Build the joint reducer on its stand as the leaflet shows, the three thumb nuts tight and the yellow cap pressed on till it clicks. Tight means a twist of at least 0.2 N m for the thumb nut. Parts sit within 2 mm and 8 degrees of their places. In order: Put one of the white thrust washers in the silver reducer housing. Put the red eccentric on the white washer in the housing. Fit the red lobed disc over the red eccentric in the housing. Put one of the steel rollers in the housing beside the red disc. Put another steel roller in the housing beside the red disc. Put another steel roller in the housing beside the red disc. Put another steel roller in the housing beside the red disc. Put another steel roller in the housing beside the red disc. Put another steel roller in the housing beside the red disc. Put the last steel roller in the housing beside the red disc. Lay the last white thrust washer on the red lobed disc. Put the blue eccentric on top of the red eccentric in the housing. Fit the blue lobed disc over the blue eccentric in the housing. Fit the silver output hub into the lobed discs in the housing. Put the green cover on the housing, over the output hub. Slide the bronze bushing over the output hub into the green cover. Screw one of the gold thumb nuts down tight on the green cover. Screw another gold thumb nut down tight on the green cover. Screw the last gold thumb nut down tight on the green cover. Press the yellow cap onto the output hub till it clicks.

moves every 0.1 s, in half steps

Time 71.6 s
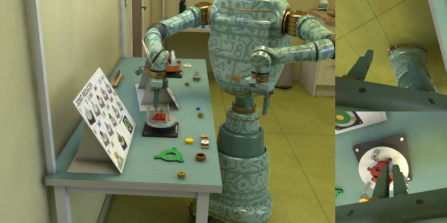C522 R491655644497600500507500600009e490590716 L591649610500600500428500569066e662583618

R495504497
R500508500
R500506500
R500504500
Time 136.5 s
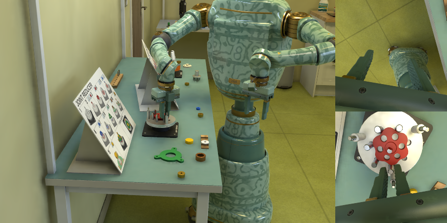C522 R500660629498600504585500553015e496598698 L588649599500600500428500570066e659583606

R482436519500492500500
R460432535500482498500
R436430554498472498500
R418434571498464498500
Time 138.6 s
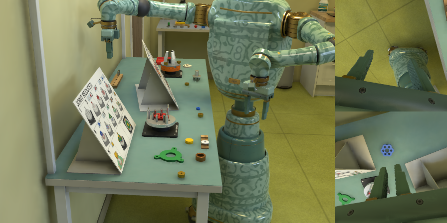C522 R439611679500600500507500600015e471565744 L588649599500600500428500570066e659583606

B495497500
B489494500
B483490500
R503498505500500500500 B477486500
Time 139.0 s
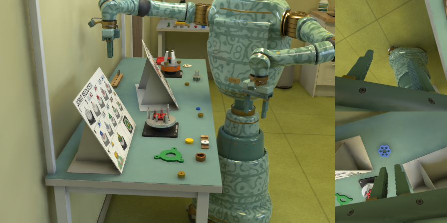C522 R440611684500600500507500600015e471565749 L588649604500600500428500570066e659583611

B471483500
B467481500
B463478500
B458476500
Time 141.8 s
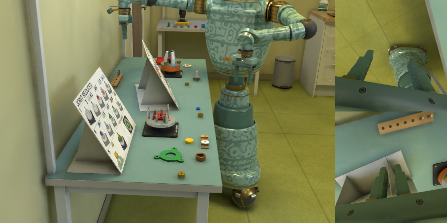C522 R447612785500600500507500600019e479566850 L596649704500600500428500570066e667583711

R484558546500500502500
R479574559
R477588569500500502500
R475596572501500504500
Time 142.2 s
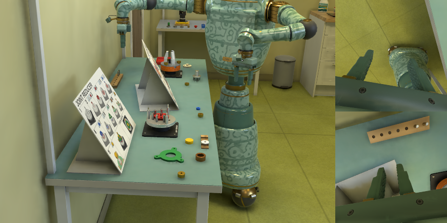C522 R443628796499600500507500600022e478573860 L596649704500600500428500570066e667583711

R474598574
R477592573
R477592573499502504500
R478586565
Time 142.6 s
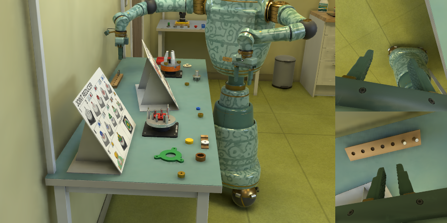C522 R437649811496600500508500600022e479580870 L596649704500600500428500570066e667583711

R481574551
R486562540500500502500
R493544525
R497528514
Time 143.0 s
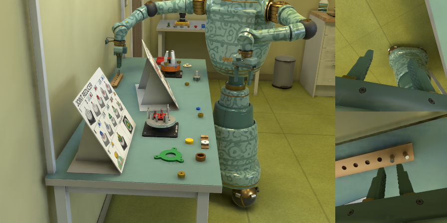C522 R434662820495600500508500600022e480584873 L596649704500600500428500570066e667583711

R499514506
hold
hold
hold
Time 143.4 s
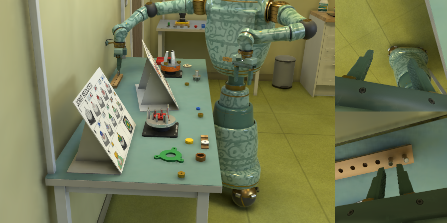C522 R433664821495600500508500600022e480585873 L596649704500600500428500570066e667583711

R496516501
R492532500
R494536501
R498528502
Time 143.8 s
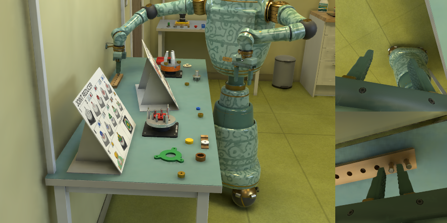C522 R432671821495600500508500600022e480587870 L596649704500600500428500570066e667583711

R502514502
R502504500
hold
hold
R500498500502500500478
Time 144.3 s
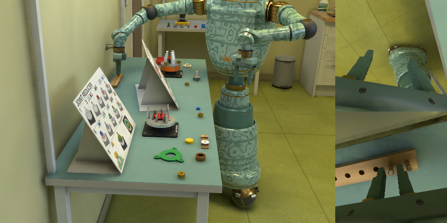C522 R432672821495600500508500600022e480588870 L596649704500600500428500570066e667583711

hold
hold
hold
R502496500
R502476500
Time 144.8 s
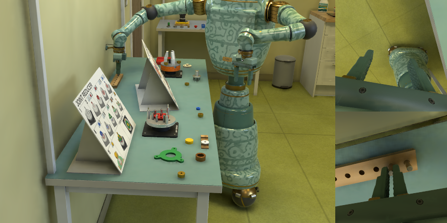C522 R432672821495600501508499600009e480588869 L596649704500600500428500570066e667583711

R503450495
R507422477
R513402456
R519394437500498500500
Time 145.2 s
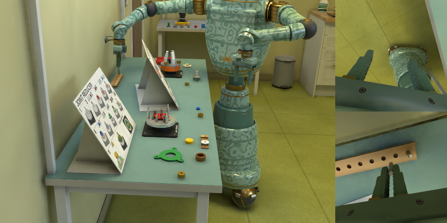C522 R434657816495600501508500600009e479583871 L596649704500600500428500570066e667583711

R524392423
R525392419
R527392420
R525394421
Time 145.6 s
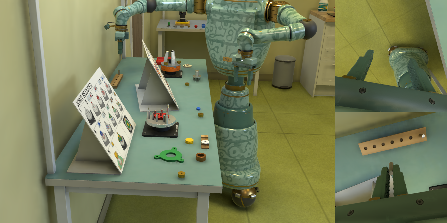C522 R439634800495600500507500600009e478576863 L596649704500600500428500570066e667583711

R524398425
R519414437
R517430448
R512450464
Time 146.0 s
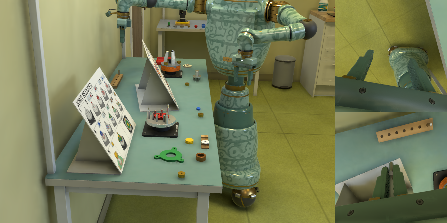C522 R444615786495600501507500600009e478567851 L596649704500600500428500570066e667583711

R507468477500498502500
R504486491
R502494498
hold
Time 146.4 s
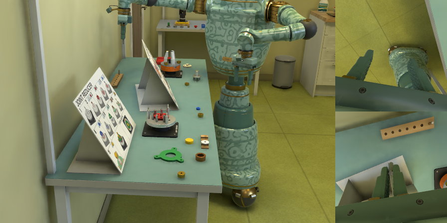C522 R445611783494600501506500600009e479565848 L596649704500600500428500570066e667583711

hold
hold
hold
hold
R500500502
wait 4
B501501500
B503502500
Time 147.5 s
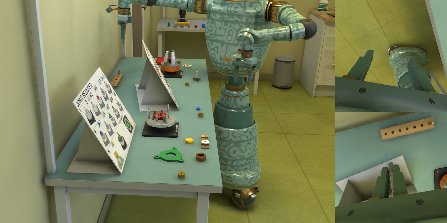C522 R445611783494600500506500600009e479565848 L596649703500600500428500570066e667583711

B506503500
B508504500
B509505500
B511507500
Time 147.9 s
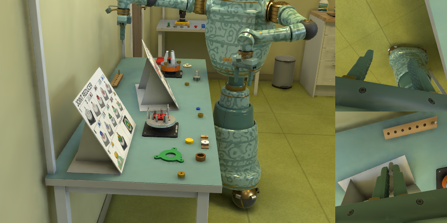C522 R444611780494600501506500600009e478565844 L595649700500600500428500570066e666583707

B513508500
B515508500
B516509500
B518511500
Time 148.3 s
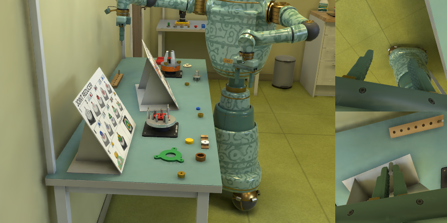C522 R443611773494600501506500600009e478565837 L595649693500600500428500570066e666583700

B519511500
B520512501
B521513501
B523514500
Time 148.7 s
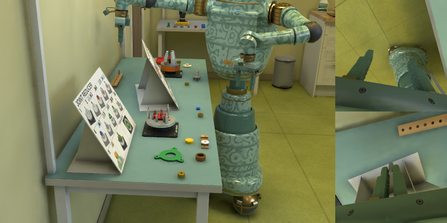C522 R443611762494600500506500600009e477565827 L594649683500600500428500570066e666583690

B524514500
B525514500
B526515500
B526515500
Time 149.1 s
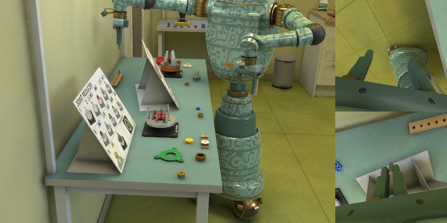C522 R442611750494600500506500600009e476565815 L593649671500600500428500570066e664583678

B527516500
B527516501
B528516501
B528516500
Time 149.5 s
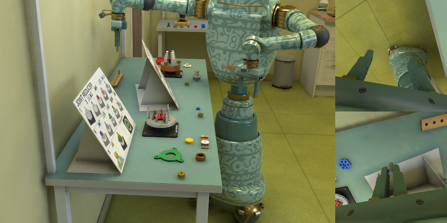C522 R441611737494600500506500600009e475565801 L593649657500600500428500569066e664583665

B528516500
B528516500
B527516500
B527516500
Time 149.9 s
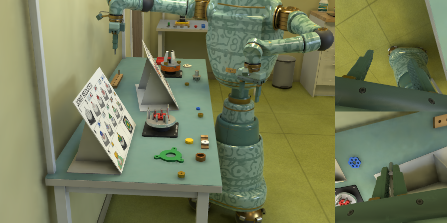C522 R440611723494600501506500600009e474565788 L591649644500600500428500569066e662583651

B526515501
B526515501
B525515500
B524514500
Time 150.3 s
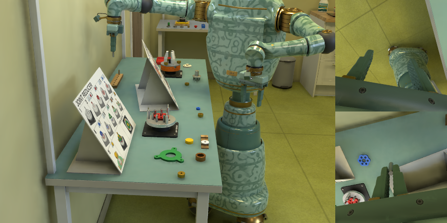C522 R439611710494600500506500600009e473565775 L591649631500600500428500569066e662583638

B522513500
B522513500
B521512500
B519511500
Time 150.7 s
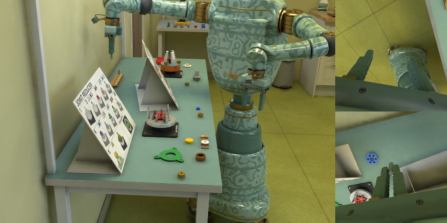C522 R438611699494600500506500600009e472565764 L590649620500600500428500569066e661583628

B518510500
B516509500
B514509500
B513508501
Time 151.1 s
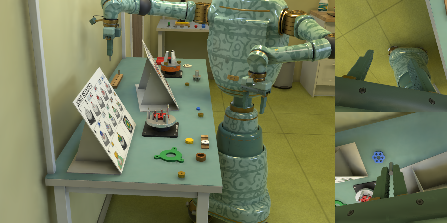C522 R438611691494600501506500600009e472565756 L589649612500600500428500569066e660583620

B511506501
B509505500
B507504500
B505503500
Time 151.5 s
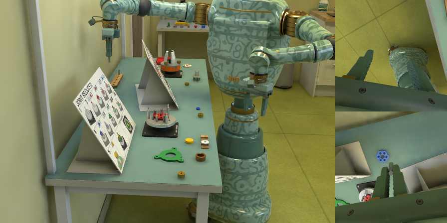C522 R437611686494600501506500600009e471565751 L589649607500600500428500569066e660583615

B504502500
hold
hold
hold
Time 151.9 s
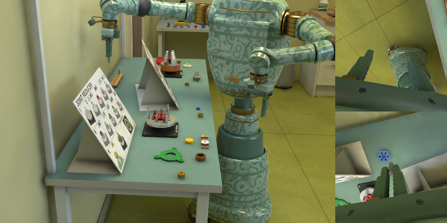C522 R437611685494600501506500600009e471565750 L589649606500600500428500569066e660583614

hold
hold
hold
hold
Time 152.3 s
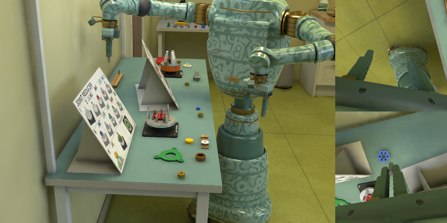C522 R437611685494600501506500600009e471565750 L589649606500600500428500569066e660583614

R519510488
R543524470
R570540449
R589550437
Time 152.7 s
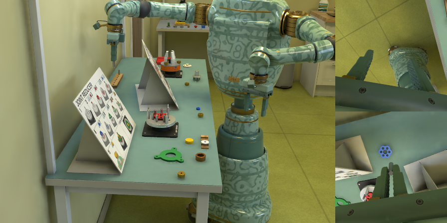C522 R445616679494600501506500600009e471568747 L589649606500600500428500569066e660583614

R599556429498500500500
R605560426
R606562424498502498500
R606560424
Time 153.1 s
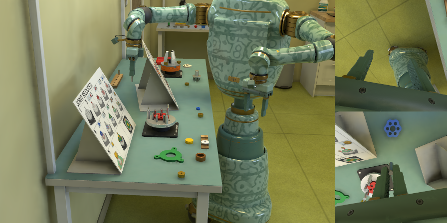C522 R467629664495600501507500600009e474575736 L589649606500600500428500569066e660583614

R604560424
R606560424498500500500e538546424
R603560426496500499500
R599560429
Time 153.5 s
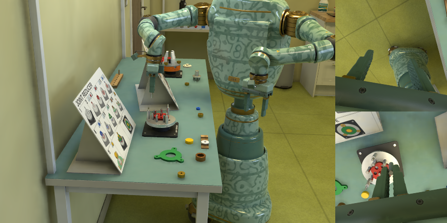C522 R489642648495600500507500600009e482583719 L589649606500600500428500569066e660583614

R586556438
R568550451
R543540468
R524530485
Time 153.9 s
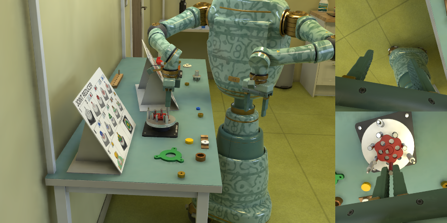C522 R504653637496600500507500600009e492590708 L589649606500600500428500569066e660583614

R508514493
hold
hold
R500498502500502500500
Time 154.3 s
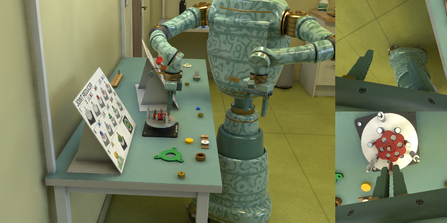C522 R505655636496600500507501600009e493591707 L589649606500600500428500569066e660583614

hold
hold
R500500500
R501502496
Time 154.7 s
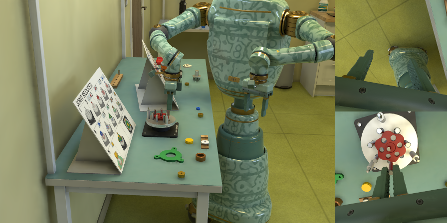C522 R505655636496600500508501600009e493591707 L589649606500600500428500569066e660583614

R503506495498500500500
R503506496
R500506498
R500506500
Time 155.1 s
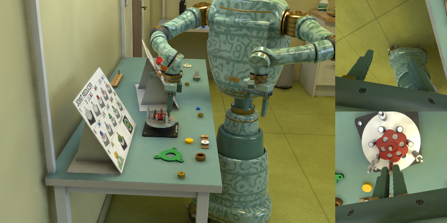C522 R505657635496600499508501600009e494592706 L589649606500600500428500569066e660583614

R502506500
R502504500
R500504500
R500506502
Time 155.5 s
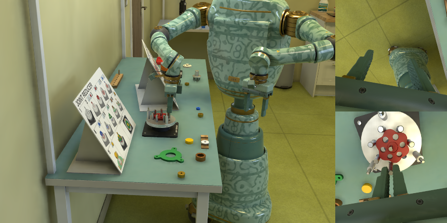C522 R506658635496600499508501600009e494593706 L589649606500600500428500569066e660583614

R502510502
R500512502
R500510500
R500510500
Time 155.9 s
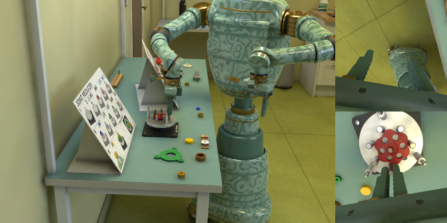C522 R506661635496600499508501600009e495594706 L589649606500600500428500569066e660583614

R502510500
R502510500
R502510500
hold
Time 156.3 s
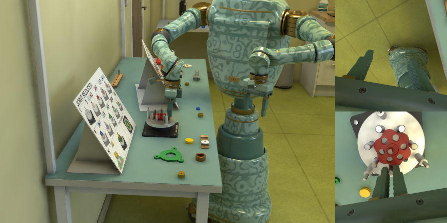C522 R506663635496600499508501600009e495595706 L589649606500600500428500569066e660583614

R502504502
hold
hold
R500500500500500500500
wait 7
R500500500500500500510
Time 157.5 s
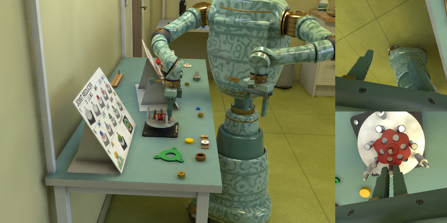C522 R506663635496600499508501600009e495595706 L589649606500600500428500569066e660583614

R500500500500500500506
hold
hold
hold
hold
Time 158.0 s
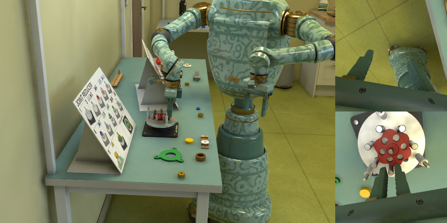C522 R506663635496600499508501600015e495595706 L589649606500600500428500569066e660583614

R500476502
R497452505
R477436520500500498500
R455432538
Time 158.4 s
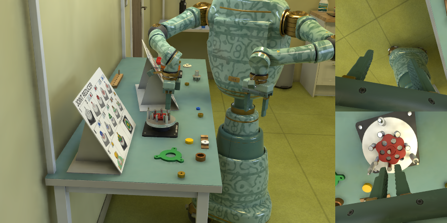C522 R502653637496600499508502600015e492591708 L589649606500600500428500569066e660583614

R429434557
R411436571500500498500
R404438578503500496500
R402436579
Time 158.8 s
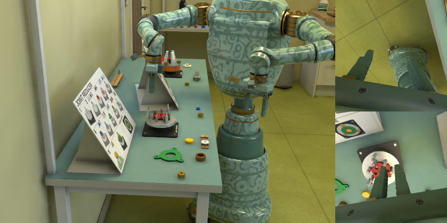C522 R484639652497600499508501600015e480582722 L589649606500600500428500569066e660583614

R404438578e463468578
R404438578502500498500
R402440578
R402438579500500498500
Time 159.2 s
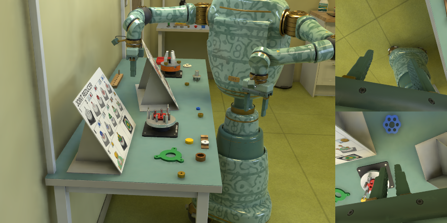C522 R463626668498600499507501600015e473574739 L589649606500600500428500569066e660583614

R404438576501500496500
R409442575
R419450565502500498500
R434458554
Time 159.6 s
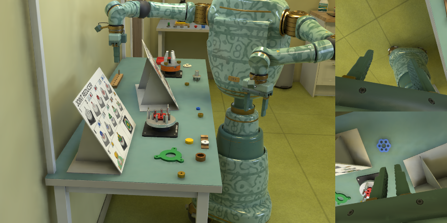C522 R445615682500600499507501600015e471567749 L589649606500600500428500569066e660583614

R453468537
R471480522
R485490511
hold
